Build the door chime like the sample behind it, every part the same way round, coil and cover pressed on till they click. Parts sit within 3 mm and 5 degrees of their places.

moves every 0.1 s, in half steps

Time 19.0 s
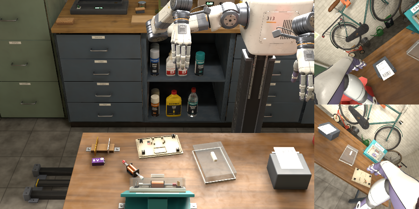C535 R529680583500600500500500400096t515488623i521606624m504606625r487607622l472604602e501685664 L625680528500600500500500600096t515512623i521394624m504394625r487393622l472396602e699660581

hold
B500497503
B500489512
B500477525
B500464537
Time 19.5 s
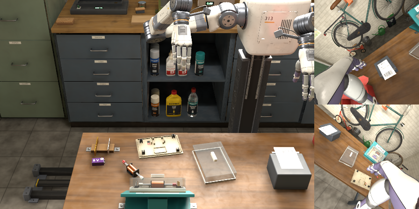C535 R528680578500600500504500400096t515488623i521606624m504606625r487607622l472604602e497685659 L628680527500600500496500600096t515512623i521394624m504394625r487393622l472396602e698660583

B498453548
B496445557
B494439564
B491435568
B487432570
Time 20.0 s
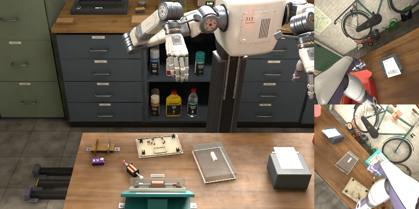C535 R523680557500600500526500403096t515488623i521606624m504606625r487607622l472604602e476684632 L631680529500600500474500597096t515512623i521394624m504394625r487393622l472396602e689660598

B484433570
B482437567
B480444562
B480452555
B482461546
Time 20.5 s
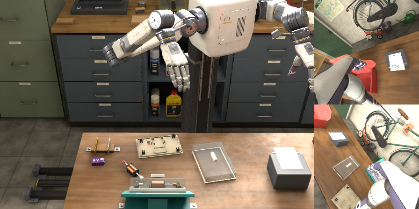C535 R521680543500600500546500411096t515488623i521606624m504606625r487607622l472604602e459684603 L632680539500600500453500589096t515512623i521394624m504394625r487393622l472396602e674660619

B485470536
B489481523
B495492510
hold
hold
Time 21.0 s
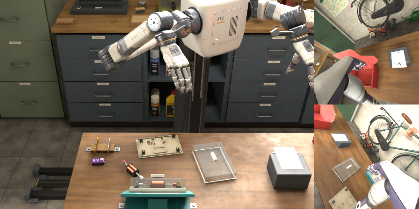C535 R521680540500600500551500414096t515488623i521606624m504606625r487607622l472604602e456685595 L633680543500600500448500586096t515512623i521394624m504394625r487393622l472396602e668660627

hold
hold
hold
hold
hold
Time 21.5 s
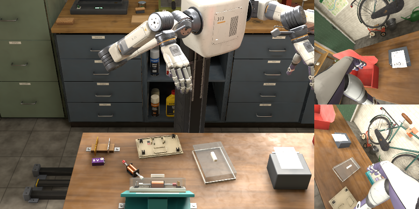C535 R521680540500600500551500414096t515488623i521606624m504606625r487607622l472604602e456685595 L633680543500600500448500586096t515512623i521394624m504394625r487393622l472396602e669660626

hold
hold
Ri501500500r500494501l500499500
Ri502500500m501500500r500467498l502482507
Rm502500500r502438474l505451500
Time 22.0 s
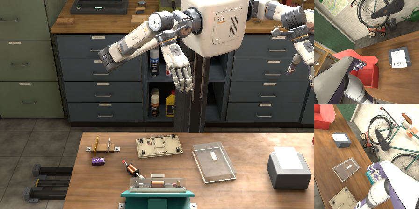C535 R521680540500600500551500414096t515488623i522605624m504606625r487585622l473594607e456685595 L633680543500600500448500586096t515512623i521394624m504394625r487393622l472396602e669660626

Ri502500500m502500500r502444453l507437475
Rr503468451l505456455
Rl503483458
Rr500499490l500499479
Rl501500496
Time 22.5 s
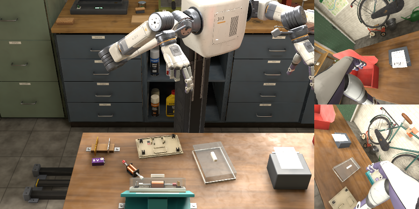C535 R521680540500600500551500414096t515488623i524605624m506606625r490539570l478538562e456685595 L633680543500600500448500586096t515512623i521394624m504394625r487393622l472396602e669660626

R489508496500502500500t500510501i500486501m500489500r500501496l501501497
R470522489500508500500t500512501i500485501m500488500
R446540481500512500500t500513501i500487500m500488500
R427554474500512500500t500512500i500489500m500488500
R416562469500512500500t500513500i500488500m500488500
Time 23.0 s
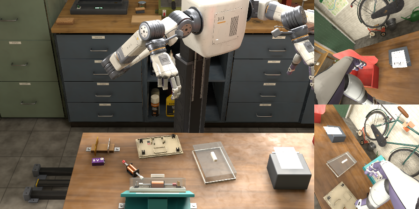C535 R510689536500600500545500411068t515504624i524586626m506589625r490540566l479540559e457696598 L633680543500600500448500586096t515512623i521394624m504394625r487393622l472396602e669660626

R416562469500514500500t500512500i500489500m500488500
R416562469500514502500t500510500i500495500m500490500
R416562469500514502500t500504500i500497500m500495500
R414564468500512502500t500503500m500496500e504536536
R414562470498512500500t500502500i500497500e501528532
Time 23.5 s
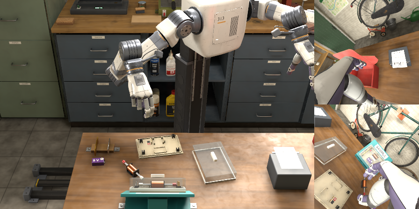C535 R488705528500600501534500406047t515515624i524577626m506578625r490540566l479540559e460710607 L633680543500600500448500586096t515512623i521394624m504394625r487393622l472396602e669660627

R414562470498514500500t501513498i499492499m500493498r500500498l500500499
R414564470500514502500t500501500i500500499m501500500r501500500l500499500
R416562467500514502500i500502500m500501500
R416564467500512502500r500500501
R416562469498512500500
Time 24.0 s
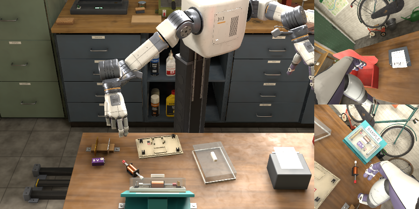C535 R466721520500600501523501403044t515517624i524577625m506576625r490540566l479539559e460714612 L633680543500600500448500586096t515512623i521394624m504394625r487393622l472396602e669660626

R414562470498514500500
R416562469498514500500
R420564469500514502500
R433564473500514502500
R457556483498512502500
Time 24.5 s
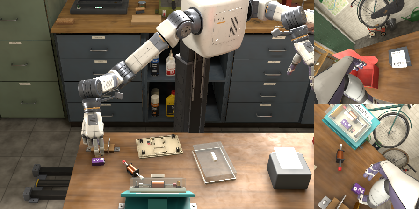C535 R446738513500600501511501401044t515517624i524577625m506577625r490540566l479539559e461715610 L633680543500600500448500586096t515512623i521394624m504394625r487393622l472396602e669660626

R478540491498510500500
R491518497
hold
R502500500
hold
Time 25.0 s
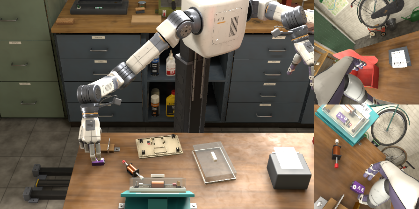C535 R445741512500600500508500400044t515517624i524577625m506577625r490540566l479539559e462716610 L633680543500600500448500586096t515512623i521394624m504394625r487393622l472396602e669660626

R500504500t500503500i500497500m500497500
R500522500t500506500i500498500m500498500r500500499
R500544500t500504500i500497500m500497500r500501500
R500550500t500505500i500495500m500495500
R500538498t500504500
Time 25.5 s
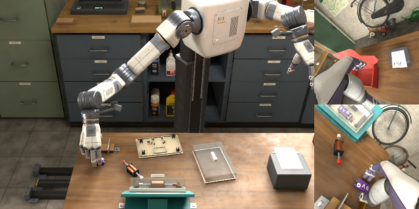C535 R445749512500600500508500400034t515523624i524572625m506572625r490541566l479539559e464718611 L633680543500600500448500586096t515512623i521394624m504394625r487393622l472396602e669660626

R500520498t500504500i500495500m500495500
R500508500t500504500i500495500m500495500
Rt500504500i500495500
Rt500504500i500495500m500495500
Rt499500500i500495500m500495500
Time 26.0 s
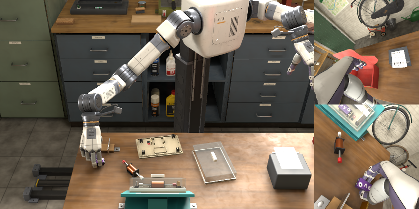C535 R445751512500600500508500400024t515527625i524566626m506566625r490541566l479539559e464719611 L633680543500600500448500586096t515512623i521394624m504394625r487393622l472396602e669660626

Rt500503499i500498499m500499499
Rt501512497i499496498m500497498r500500498l500501499
Rt502521494i499494498m500495497r500500497l501500497
Rt502522493i499491497m500492497
R500494500t502520494m500491497r500500497l501501497
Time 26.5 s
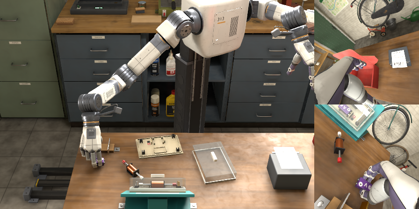C535 R445751512500600500508500400021t515529624i524565625m506566625r490541563l479539557e464719611 L633680543500600500448500586096t515512623i521394624m504394625r487393622l472396602e669660626

R500482500i498489497r500500497l501500497
R504468501500508500500
R511460506500524500500t502519494r500500497l500500498
R522458513500544500500
R534466519500558500500
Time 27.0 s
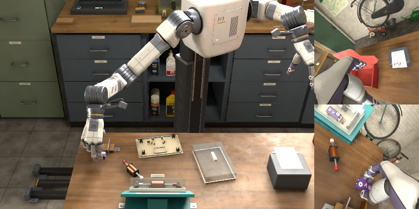C535 R448743513500600500487500401021t515529624i523565625m506565625r490540559l479540553e464720613 L633680543500600500448500586096t515512623i521394624m504394625r487393622l472396602e669660626

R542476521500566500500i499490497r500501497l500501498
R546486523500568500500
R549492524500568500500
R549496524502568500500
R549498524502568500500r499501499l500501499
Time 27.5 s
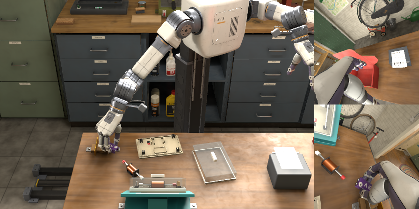C535 R459740520500600500433500425021t515529624i524565625m506565625r490541557l479541551e471727614 L633680543500600500448500586096t515512623i521394624m504394625r487393622l472396602e669660626

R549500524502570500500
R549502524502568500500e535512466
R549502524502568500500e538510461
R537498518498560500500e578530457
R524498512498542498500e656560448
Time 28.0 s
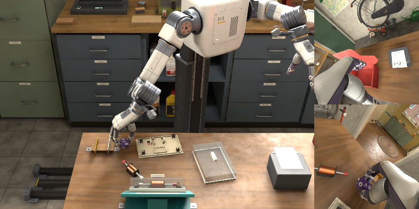C535 R470739525499600498404499473021t515529624i524565625m506565625r490542556l478541551e483732605 L633680543500600500448500586096t515512623i521394624m504394625r487393622l472396602e669660626

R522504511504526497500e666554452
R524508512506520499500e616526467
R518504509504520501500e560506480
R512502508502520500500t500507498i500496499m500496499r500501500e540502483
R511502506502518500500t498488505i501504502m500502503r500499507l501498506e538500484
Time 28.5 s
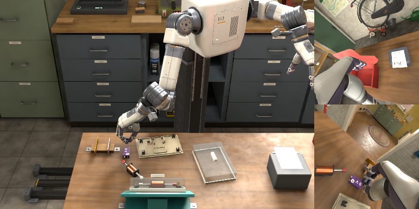C535 R474740528500600500400500492000t517546619i523556623m506556622r490542556l478541551e509739597 L633680543500600500448500586096t515512623i521394624m504394625r487393622l472396602e669660626

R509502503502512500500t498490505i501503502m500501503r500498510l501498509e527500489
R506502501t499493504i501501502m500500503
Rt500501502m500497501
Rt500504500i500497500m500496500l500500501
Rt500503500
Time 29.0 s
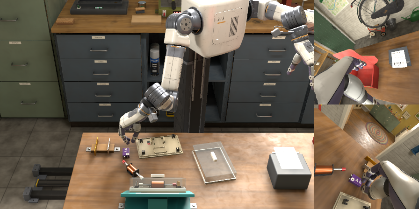C535 R475740528500600500400500495002t515539624i524557625m506555625r490540566l479539559e513739596 L633680543500600500448500586096t515512623i521394624m504394625r487393622l472396602e669660626

R493500493t500485500i500512500m500515500e505498493
R481498483t500480500i500517500m500520500e513492484
R474502480500498500500m500517500e517492483
R477510484498496500500i500507500e516494489
R486512490e512500496
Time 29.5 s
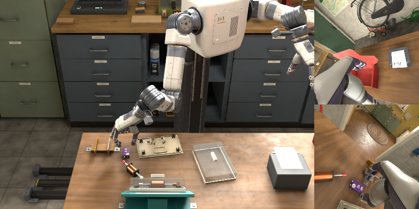C535 R471741525500600500400500494038t515520624i524573625m506574625r490540566l479539559e515738593 L633680543500600500448500586096t515512623i521394624m504394625r487393622l472396602e669660626

R493506495
hold
R500500500
hold
R500506500
R500526500e527506506
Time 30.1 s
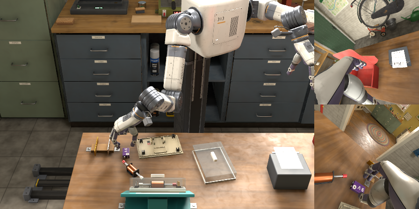C535 R470742524500600500400500494039t515520624i524574625m506574625r490540566l479539559e516738593 L633680543500600500448500586096t515512623i521394624m504394625r487393622l472396602e669660626

R500546500t500505500i500496500m500495500e536510512
R502550500
R502536500t500505500i500496500m500495500
R500518502t500504500i500496500m500495500
Rt500504500i500496500m500495500
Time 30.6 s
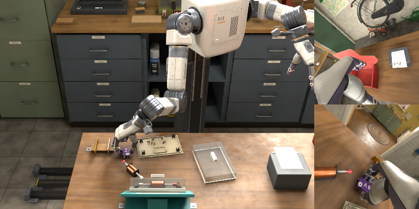C535 R470751525500600500400500494027t515526624i524568625m506567625r490540566l479539559e521740596 L633680543500600500448500586096t515512623i521394624m504394625r487393622l472396602e669660626

R500500500t500504500i500496500m500495500
Rt500499500i500496500m500498500
Ri500496500m500500499
Rt500506499i500499500m500497499
Rt501516497i499497499m500493498r500500497l500500498
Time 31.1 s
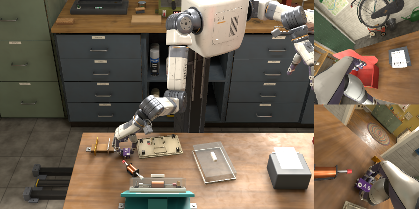C535 R470751524500600500400500494023t515526624i524565626m506565625r490540566l479539559e521740596 L633680543500600500448500586096t515512623i521394624m504394625r487393622l472396602e669660626

Rt502522494i499494498m500490497
Ri499492497m499490496r500500497l501500497
R500492500t502520494i499490497m499488496r500500497
R500482500m499488495l501501498
R505466503500510500500r500500497l501501498e516488477
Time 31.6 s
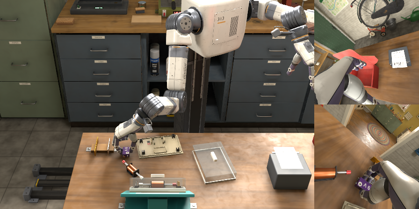C535 R470749525500600500400500494021t516528624i524565625m506564625r490540561l479540556e521740595 L633680543500600500448500586096t515512623i521394624m504394625r487393622l472396602e669660626

R516456510500526500500r500500497l500500498e548476462
R531458515500542500500l500500498e573466453
R542470521500554500500r500501497l500500498e569468462
R549484528502560500500e570468468
R552492530502562500500t501521494l500501498e584460470
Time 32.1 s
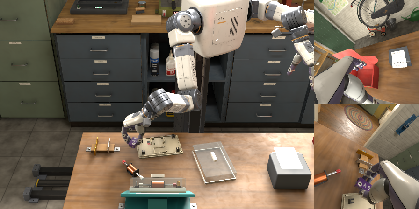C535 R479741530500600499406500535021t516528624i524565625m506564625r490541558l479540553e536733586 L633680543500600500448500586096t515512623i521394624m504394625r487393622l472396602e669660626

R554496532502564500500e598446469
R556500531502564502500r500501499e598436469
R556500531502562502500e589432473
R556500529502562500500e567440479
R554502530502562500500t501521493r500501499l500501499e548450484
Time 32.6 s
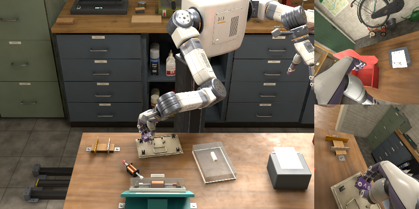C535 R492740537500600500434500575021t516528625i524565625m506564625r490542557l478541551e558718579 L633680543500600500448500586096t515512623i521394624m504394625r487393622l472396602e669660626

R554504530502564500500e546444484
R547512527500562500500e543436481
R536520520500562500500e530434475
R520520513502546500500e511456478
R507510505502524500500e502478488
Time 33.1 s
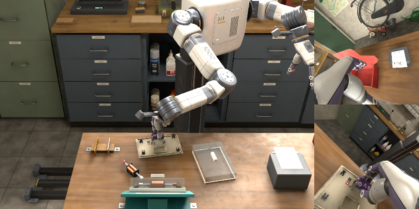C535 R502744543500600500480500598021t516528625i524565625m506564625r490542556l478542551e567705575 L633680543500600500448500586096t515512623i521394624m504394625r487393622l472396602e669660626

hold
hold
hold
R502504498502496498500
R501508496502494498500
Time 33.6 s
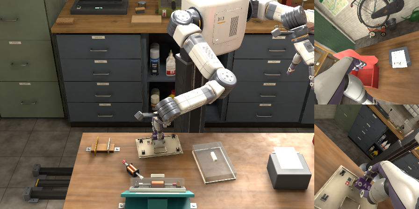C535 R502745543501600501482499598021t516528625i524565625m506564625r490542556l478542551e566704574 L633680543500600500448500586096t515512623i521394624m504394625r487393622l472396602e669660626

R500512498502496498500
R500514500
R500516500
R500518500
R500518500
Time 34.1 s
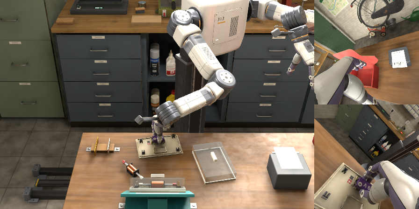C535 R502748542501600502481499598021t515528625i524564625m506564625r490542556l478542551e566705574 L633680543500600500448500586096t515512623i521394624m504394625r487393622l472396602e669660626

R500520500
R500520500
R500522500
R500518500
hold
hold
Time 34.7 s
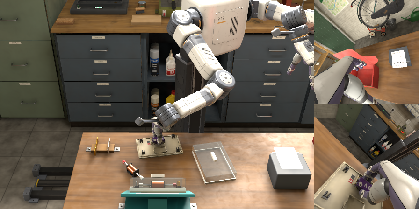C535 R502750543501600501481499598021t515528624i524564625m506563624r490542556l478542551e565706575 L633680543500600500448500586096t515512623i521394624m504394625r487393622l472396602e669660626

R502506498t500511497i499496499m500495498
R502498498t500501500i500501500m500500501
Rt500498500i500502500m500502500
R500496500t500496500i500503500m500503500
R500482500
R500466500500496500500
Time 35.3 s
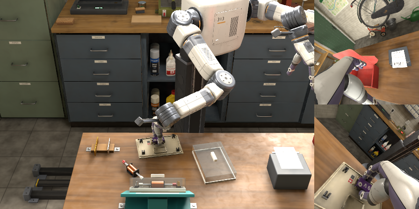C535 R502749542501600502481499598028t515524624i524567625m506567625r490542556l478542551e566706575 L633680543500600500448500586096t515512623i521394624m504394625r487393622l472396602e669660626

R497452492500484500500i500501500m500502500r500499502l500499502
R491448483500468500500t500497500i500505500m500505500r500499504l500499503e500502502
R483452468498452500500m500505500r500497505l501498506e487524506
R475464458498438498500r500499506l500499504e471544511
R471478450500432498500e469542509
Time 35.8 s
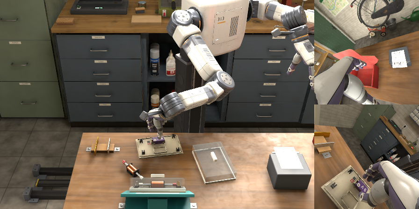C535 R499737537501600501451500587036t515521624i524572625m506572625r490540561l478540556e564709575 L633680543500600500448500586096t515512623i521394624m504394625r487393622l472396602e669660626

R471484446500430500500m500501500r500501503l500500502e475532506
R473490446498432500500r500500502e479526506
R471494446498432500500r500500502
R468498444498432500500l501500501
R468500444498430500500r500500501
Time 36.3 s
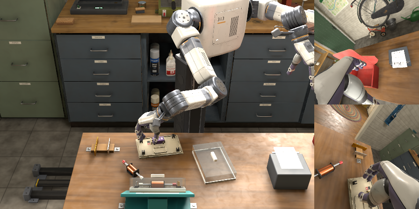C535 R492735523501600502410500543037t515521624i524573625m506573625r490540565l478540558e558715576 L633680543500600500448500586096t515512623i521394624m504394625r487393622l472396602e669660626

R468500444496432501500l500500501
R468500444496432501500
R470500444498432498500l500499501
R471500446498432500500
R468504444498432500500
